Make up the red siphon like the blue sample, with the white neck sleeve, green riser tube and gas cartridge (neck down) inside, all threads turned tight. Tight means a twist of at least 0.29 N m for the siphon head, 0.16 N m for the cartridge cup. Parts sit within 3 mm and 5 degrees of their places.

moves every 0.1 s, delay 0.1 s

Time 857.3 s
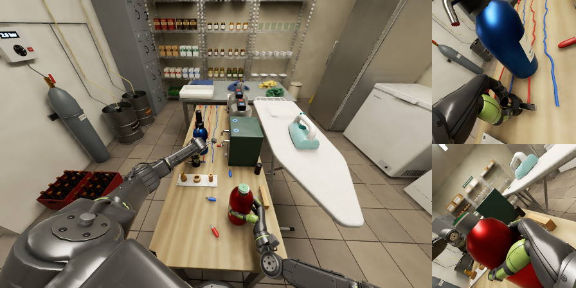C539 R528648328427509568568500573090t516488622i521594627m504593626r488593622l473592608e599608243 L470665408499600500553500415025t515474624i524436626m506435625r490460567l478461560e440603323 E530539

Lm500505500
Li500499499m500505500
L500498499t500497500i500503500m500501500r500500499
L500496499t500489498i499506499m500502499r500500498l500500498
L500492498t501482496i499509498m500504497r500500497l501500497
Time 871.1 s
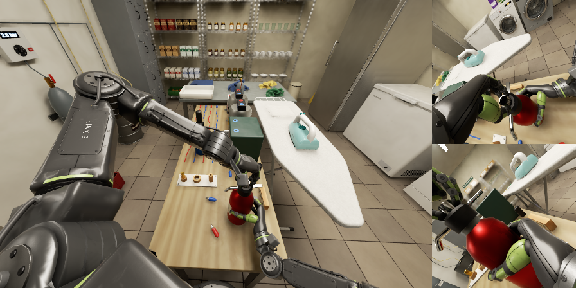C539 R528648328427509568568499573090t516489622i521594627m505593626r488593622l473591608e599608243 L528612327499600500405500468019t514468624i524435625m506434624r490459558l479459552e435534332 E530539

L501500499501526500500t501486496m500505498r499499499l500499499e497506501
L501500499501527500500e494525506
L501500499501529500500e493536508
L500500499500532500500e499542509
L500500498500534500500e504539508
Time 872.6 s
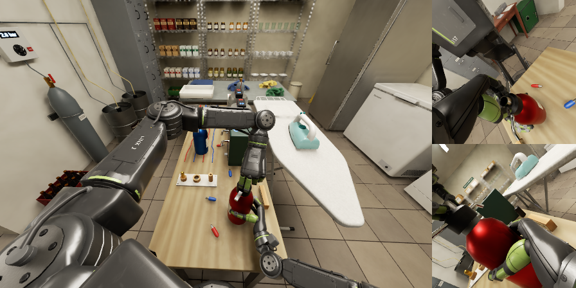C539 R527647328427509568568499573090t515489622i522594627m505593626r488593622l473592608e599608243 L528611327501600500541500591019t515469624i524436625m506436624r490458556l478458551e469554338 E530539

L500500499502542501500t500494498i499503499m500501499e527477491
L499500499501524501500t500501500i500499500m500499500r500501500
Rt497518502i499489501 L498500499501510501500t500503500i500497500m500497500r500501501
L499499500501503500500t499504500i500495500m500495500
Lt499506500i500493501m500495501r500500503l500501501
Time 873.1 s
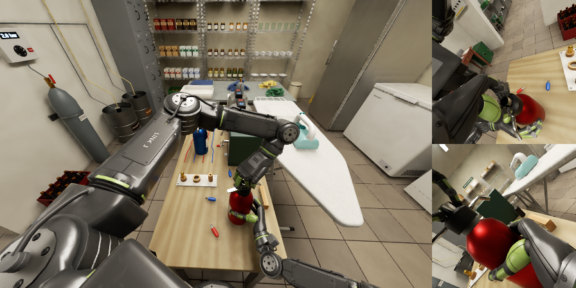C539 R527648328427509568568499573090t515489622i521594627m505593626r488593622l473592608e598608244 L528612327500600500587500550022t516472624i524435625m506435624r490458556l478458551e479547335 E530539

Lt499506500i500494500r500501503l501502505
Lt500503500i500497500m500498501r500501507l500502504
L499499499501485500500l501502504
L499499499500464500500l500501504e485503505
L499499499500452499500r500500502l501501504
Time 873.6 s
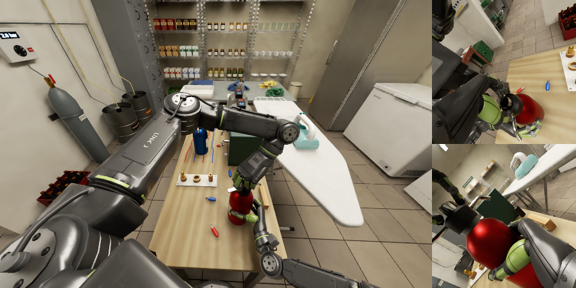C539 R527648328427509568568500573090t516489622i521594627m505593626r488593622l473592608e598608244 L528612327500600501582499557034t515478624i524428625m506429625r490459563l478460555e478548335 E530539

L499499499500450499500r500500502l500500503e469503507
L499499499500450499500
L499499499500449500500e460499504
L500498499499449499500
L500498499500450499500e457495499
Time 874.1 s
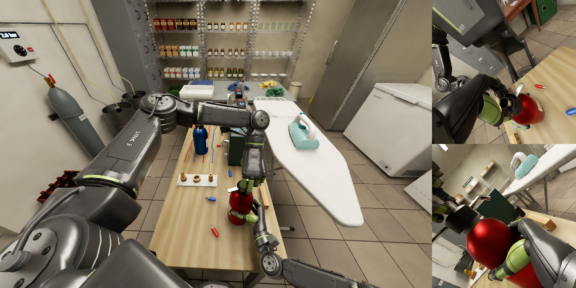C539 R528648328427509568568500573090t516489622i521594627m505593626r488593622l473592608e599608243 L528612327500600501504499600034t515478624i524428625m506429625r490459565l478461559e461548338 E530539

L500499498500450499500
L500499498500449499500e459488493
L500499499499451499500
L500498498500455499500e476479490
L501498498500461499500
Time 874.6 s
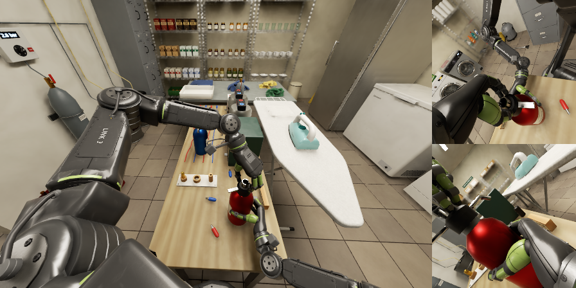C539 R528648328427509568568500573090t516489622i521594627m505593626r488593622l473592608e599608243 L528613327500600501421499562034t515478624i524428625m506429625r490459565l478461559e439544336 E530539

L501498498500470499500e496473491
L501499498499477500500
L501499498499480500500
L501499498500480500500
L500499498500480500500e517468489
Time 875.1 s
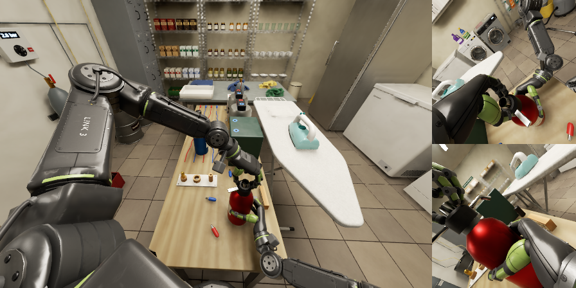C539 R528648328427509568568500573090t516489622i521594627m505593626r488593622l473592608e599608243 L528612327500600501401500512034t515478624i524428625m506429625r490459565l478461559e437529331 E530539

L500499497500481500500e508486495
L500499498499481500500e496508503
L500499499500480500500e490522508
L500499500500480500500e491525509
L501499500500479500500e494526510
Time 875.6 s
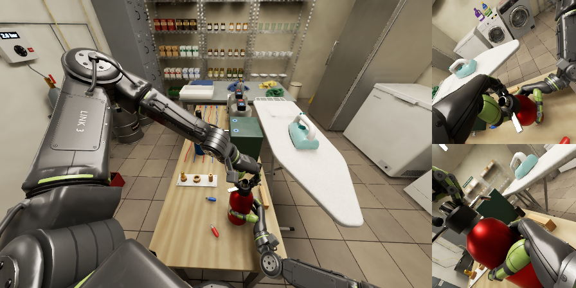C539 R528648328427509568568500573090t516489622i521594627m505593626r488593622l473592608e599608244 L528612327500600501404500472034t515478624i524428625m506429625r490459565l478461559e437528331 E530539

L501499500500468500500e504531512
L500499499500456500500
L500499499500450500500
L501499499500449500500t500495500i500504500m500504500
L501500499500449501500e555498503
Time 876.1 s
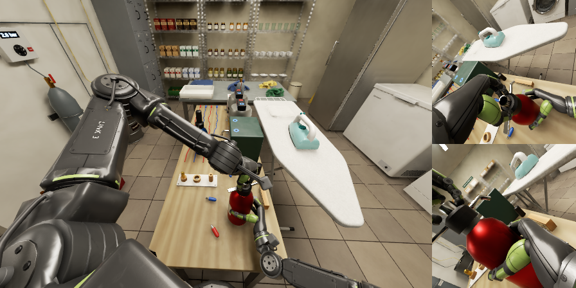C539 R528648328427509568568500573090t516489622i521594627m505593626r488593622l473592608e599608243 L528612327500600500439500421034t515478624i524428625m506429625r490459565l478461559e445537335 E530539

L500500499500449501500t500495500i500504500m500504500
L500500499500449501500t500496500i500504500m500504500e549501497
L500499499500453501500t500496500i500504500m500504500
L500499498501470501500t500496500i500504500
Lt501498499i499500500m499500500
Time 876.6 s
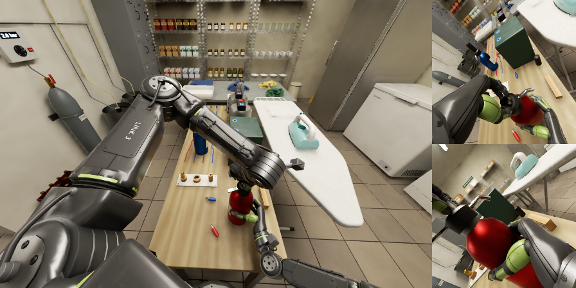C539 R528648328427509568568500573090t516489622i521594627m505593626r488593622l473592608e598608244 L528612328501600500527500404022t515472625i524434625m506435625r490459565l478461559e470538335 E530539

Lt502492498i499503499m500502499r500500499l501500499
L499500499499504500500t502488496i499505498m500504498r500500497l501499497
L499500499499523500500t502489497
L500499500500543500500i499506498m500505498r500500497e466493503
L500500499500553500500t500489497i499507499m500504499r500500497l501500498
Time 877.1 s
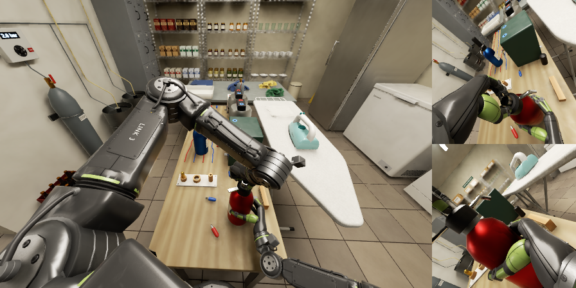C539 R528648328427509568568500573090t516489623i521594627m505593626r488593622l473592608e598608244 L528612327500600500523500403019t516469624i524434625m506437624r490459563l479460557e470538335 E530539

L499500498500554500500t500487497i499508499m500504499l500500498e446500502
L499500498500554500500t500486496i499509498m500505499r500500497l500500498
L500500498500554500500t500485495i499510497m500506498l500500498e445504495
L500500498500549500500r500499497l500499498
L500500497500544500500l500499498e472493491
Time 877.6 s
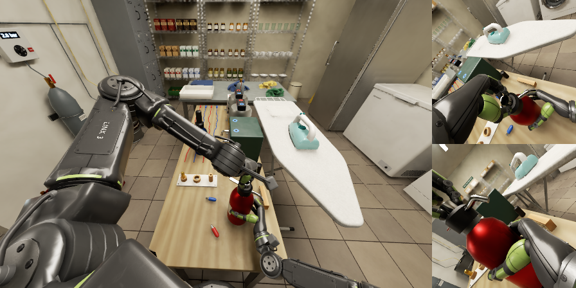C539 R528648328427509568568499573090t516489622i521594627m505593626r488593622l473591608e599608244 L528612328499600501431500428018t516469624i524434625m506437625r490459559l479460554e443537335 E530539

L501500497500539500500
L501500497499533500500t501486496r500499498l500499498
L501500498499528500500
L500500499500526500500e497506501
L500500499501527500500e494523505
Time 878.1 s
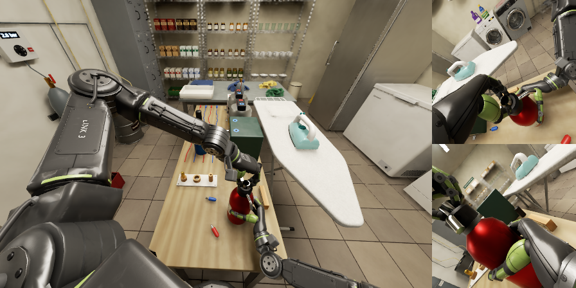C539 R528648328427509568568499573090t515489622i521594627m505593626r488593622l473592608e599608244 L528612328499600500401499488018t515469624i524434625m506437625r490458556l478458551e434533332 E530539

L500500498501530500500e495536508
L500500498500533500500e501540509
L500500498500534500500e507538508
L500500498500540500500
L500500497500548500500
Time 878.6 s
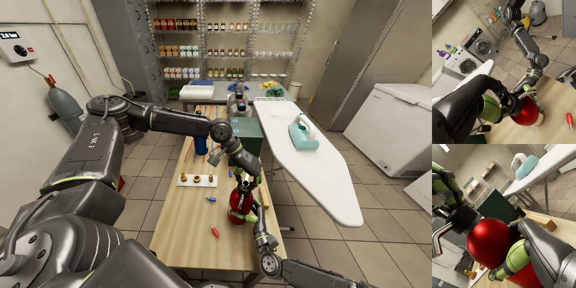C539 R528648328427509568568499573090t515489622i521594627m505593626r488593622l473592608e599608243 L528613328500600501410499543019t515469624i524435625m506437625r490458556l478458551e434550335 E530539

L500500498500553500500
L500500498501555501500e548507507
L500500498501555501500
L500499497501555501500e553498501
L499499498501555501500e549491497
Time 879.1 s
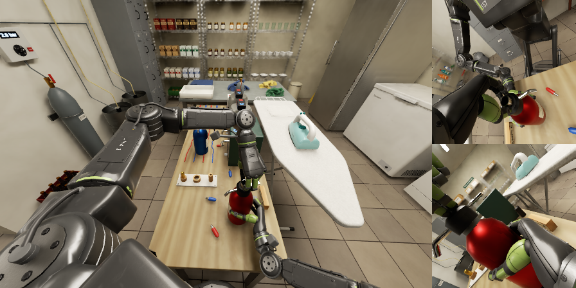C539 R527648328427509568568499573090t515489622i521594627m505593626r488593622l473592608e599608243 L528612327501600501483500599018t515470624i524435625m506438624r490458556l478458551e454557339 E530539

Rt498518502m499486499 L499499499501555501500
L499499499501555502500e542488492
L499499499502554501500t501486496i499506499m500503499r500499500e537474490
L499499500502540501500t500494498i499503499m500501499e526476491
L499499500502522501500t500501500i500499500m500499500r500501500
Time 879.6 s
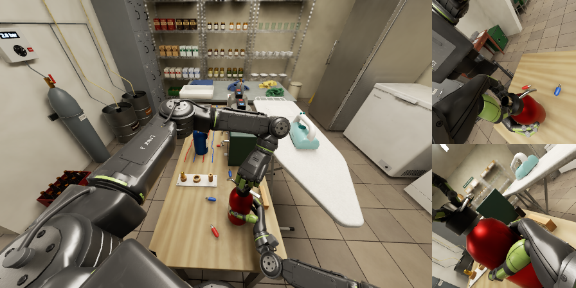C539 R527648328427509568568499573090t515489622i521594627m504593626r488593622l473592608e598608243 L528613327501600499575500566018t515470624i524436625m506438624r490458556l478458551e476550336 E530539

L498499500501509501500t499503500i500497500m500497500r500501500
Lt499504500i500495500m500495500
Lt499506499i500494500m500492500r500500503l500501503
L500499500501500500500t500505500i500496501m500494501r500501503
L500499500501499500500i500498500m500496501r500501507l501502506
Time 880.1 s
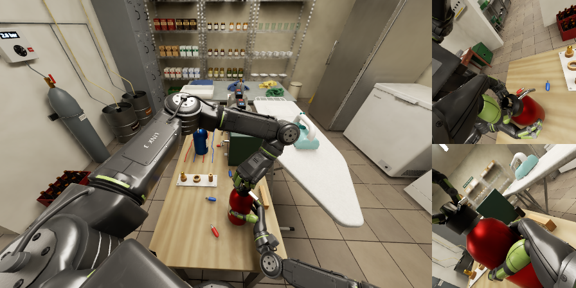C539 R528648328427509568568499573090t516489623i521594627m504593626r488593622l473592608e599608243 L527612327500600500587500550029t515476624i524431625m506433624r490458557l478459551e480547335 E530539

L500499499501482500500t500501500l501501503
L500499499500460499500t500499500l500500502e481505506
L499499500500448499500r500500502l500500502
L499499500500445499500r500500502e463501507
L499499499500445499500
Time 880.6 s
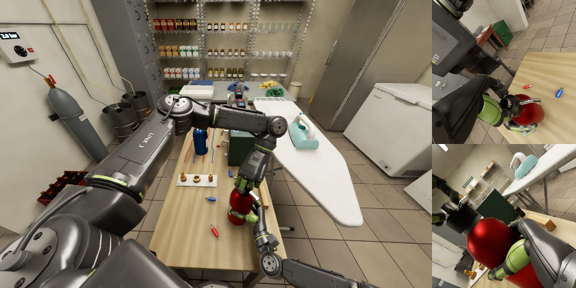C539 R528648328427509568568500573090t516489623i521594627m504593626r488593622l473592608e598608243 L528613327500600501553499585034t515478624i524429625m506429625r490459564l478460556e472549337 E530539

L499498499500445499500r500500502l500500502e452497503
L500498498499445499500
L500498499499445499500e452495497
L500499499500445499500
L500498499501446499500e459483490
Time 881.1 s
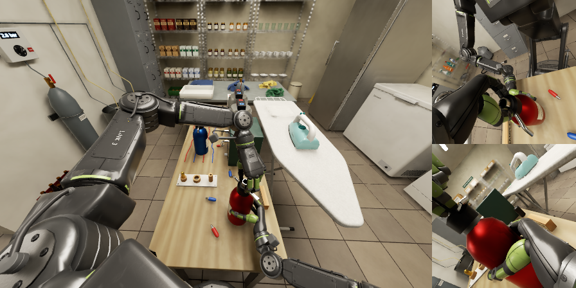C539 R528648328427509568568500573090t517489623i521594627m504593626r488593622l473591608e599608243 L528613327499600501454499589034t515478624i524429625m506429625r490459566l478460559e448547338 E530539

Rt495518502i501488501r501495500 L501498498500453498500
L501498497500461498500e484475490
L501499498500465500500
L502499498499470500500l501501500e507461489
L502499497499477499500e516459488
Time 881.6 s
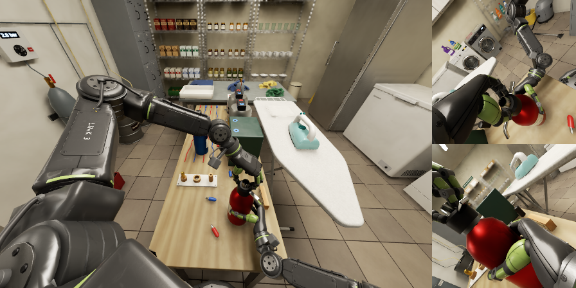C539 R528648328427509568568500573090t517489623i521594627m504593626r488593622l473591608e599608243 L528612328500600502403499525034t515478624i524429625m506429625r490459566l478460559e436535333 E530539

L500498498500481500500
L499499498500483500500e517471489
L500500497499483500500e504494497
L500499498499482500500
L500499499500479500500e487528511
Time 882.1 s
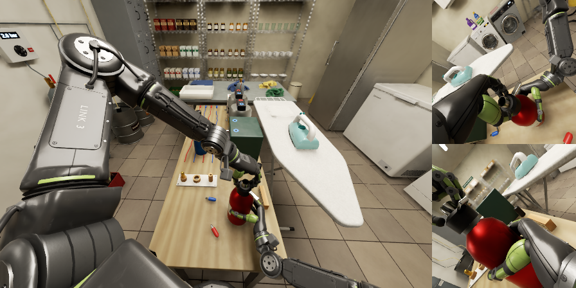C539 R528648329427509568568500573090t517489623i521594627m504593626r488593622l473592608e599608244 L528612327500600501401500485034t515478624i524429625m506429625r490459566l479461559e441521328 E530539

L500500500500469500500e489541516
L501499501500458500500e500545518
L501499501500451500500
L501499500500447500500t500497500i500502500m500503500
L501499499501445500500t500495500i500504500m500505500
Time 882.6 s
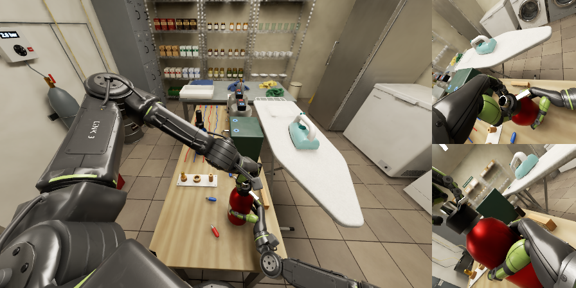C539 R528648328427509568568500573090t517489623i521594627m504593626r488593622l473592608e599608243 L528612328500600500435500424034t515478624i524429625m506429625r490459566l479461559e447537335 E530539

L501500499500444500500m500505500e558499502
L501500499500445500500t500496500i500504500m500505500
L500500499500447501500t500496500i500504500m500505500
L499500498500463501500t500496500m500505500e532504496
L499500498500485501500t501501500i500504500m500505500
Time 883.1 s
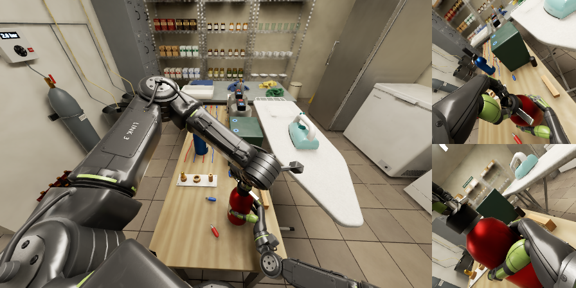C539 R528648328427509568568500573090t516489623i521594627m504593626r488593622l473592608e599608244 L528612328501600501521501402023t514473624i524434625m506436625r490459566l479461559e469538336 E530539

L499500498t501501500i500504500m499500500
L499500498499501501500m500499500
L500500499499518501500t501495499i499500500m500502499
L500500499500540500500t501489498i499503499m500506498r500500498l500499498
L499500498500551500500t501483496i499506498m500508498r500500497l500500497e454495504
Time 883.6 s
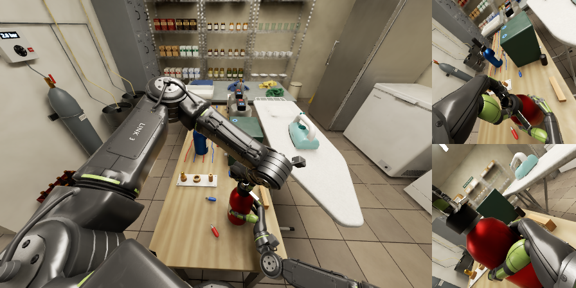C539 R528648328427509568568499573090t516489623i521594627m504593626r488593622l473592608e599608244 L528612328500600501523501403022t515474625i524437625m506437625r490459566l479461559e470538335 E530539

L499500498500554500500t500482495i499509497m500507497
L500500498500555500500i499511497r500500497l501500497e444500498
L500500497500554500500m500507497r499500497
L501500497500550500500i498511497l501499498
L501500497500544500500m499508497r500500497l500500498e471495492
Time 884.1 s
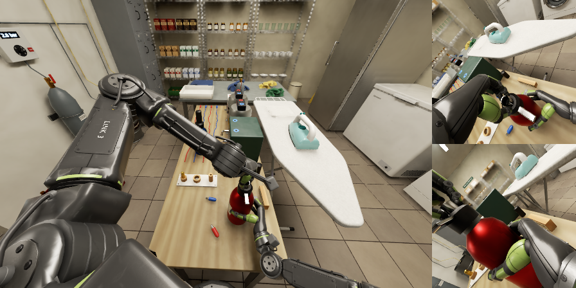C539 R528648328427509568568499573090t516489623i522594627m504593626r489593622l473591608e599608243 L528612328500600501432501427018t515470624i524436625m506439625r490460562l479461555e444537335 E530539

L500500497499540500500
L501500497499534500500r500499497l500500498
L501500498500528500500
L501500498500525500500e498501500
L501500499500525500500r500499498l500499499e495518504
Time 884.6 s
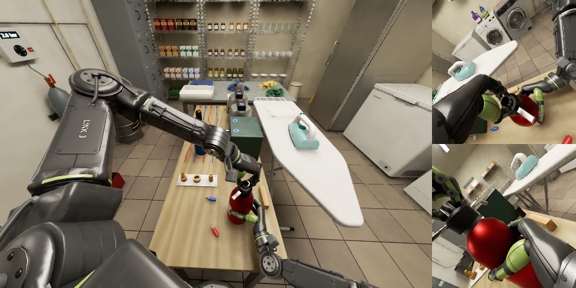C539 R528648328427509568568499573090t515489622i522593627m504593626r489593622l473592608e599608243 L528612328500600501401500488018t514470624i524436626m505439625r490459558l479460553e435533332 E530539

L500500499500529500500e495536508
L500500499500532500500e498542509
Ri499489501m501486499 L500499498500534500500t501485496i499510497m500506498r499499499l500499499e504539508
L499499498500540501500t501484495m500507497
L500500498501547501500
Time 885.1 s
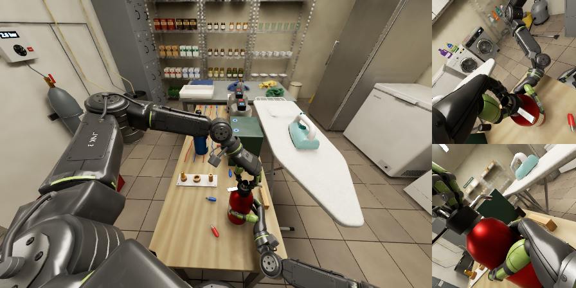C539 R528648328427509568568499573090t515489622i522593627m505593626r489593622l473592608e599608243 L528612328500600501409500541018t514471624i524436625m505440625r490458556l478459551e434548335 E530539

L501500498501551500500l500499500
L500499498500554500500t501489497i499507498m501504499
L499499498500555501500t501487496i499508497m500505498e548503504
L499499498501554501500m500505498
L499499499501554501500t501485496e550495498
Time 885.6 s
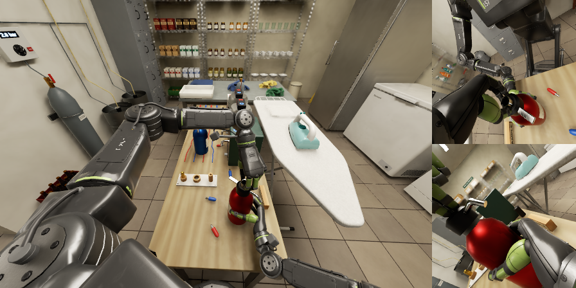C539 R527648328427509568568499573090t515489622i522593627m505593626r489593622l473592608e599608243 L528612327501600500481500598018t514471624i524437625m506440625r489457556l478458551e454556339 E530539

L499499499501554501500t502483495i498508497m500506497
L500499499501554501500t502482495i498509498e542486492
L499499499501554501500t501488497i499506499m500504499e538477490
L499498499501543501500t500494499i500503500m500502500e526478491
L499499500501525500500t499501500i500500499m500501500
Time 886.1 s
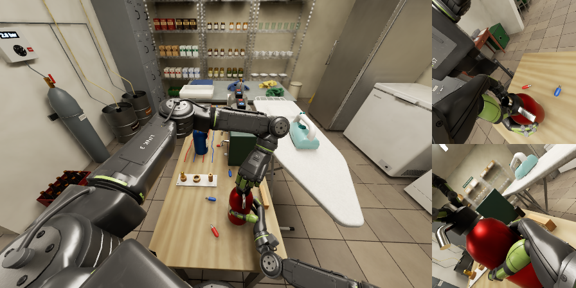C539 R527648328427509568568499573090t515489622i521594627m505593626r488593622l473592608e599608243 L528612327500600501573499568018t515471624i524436625m506440625r489457556l478458551e476550336 E530539

L499499501500510500500t499502500i500498500m500498500
L499499500500503500500t499504500i500496500m500495500
Lt500506500i500492500m500489500r500501502l501501502
Lt500505500i500494500m500488500r500501504l500501503
Lt501502500i500497500m501492500r501503505l501502506
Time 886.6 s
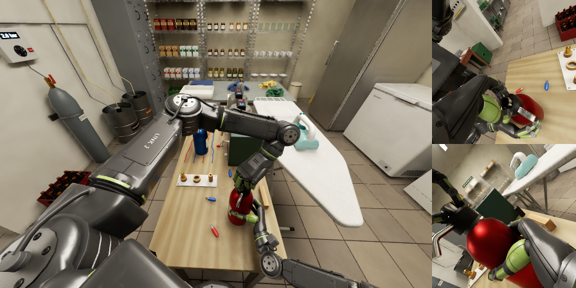C539 R528649328427509568568500573090t516489622i521594627m505593626r488593622l473592608e599608243 L528613327500600501587500549027t514476625i524432625m506435625r489458556l478458551e480548335 E530539

Li500501500m501499500r500501506l500501503
L500499499500486500500t501511500i500489500m500490500r500500504l501502504e496500501
L499499499500466500500t500517500i500483500m500484500r500499503l501501503
L499499499500453499500r500500502e476505507
Rt497518502m500486498r500495500 L499499499500449499500r500500502
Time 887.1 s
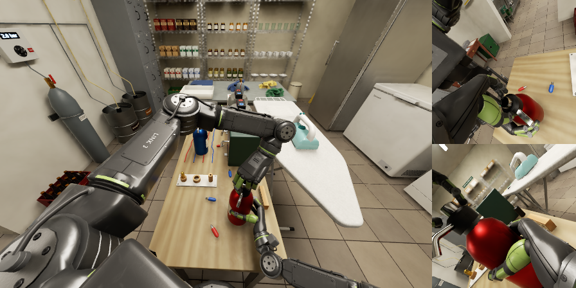C539 R527649328427509568568500573090t516489623i521594627m505593626r488593622l473592608e598608243 L528613327500600501566499575059t515490625i524416626m506416625r490459564l479461558e474549337 E530539

L499499499500449500500l500500501e464501506
L499499498499449499500r500500501
L500499499499449499500e456497502
L500499499500449499500
L500498498500449499500e456492496
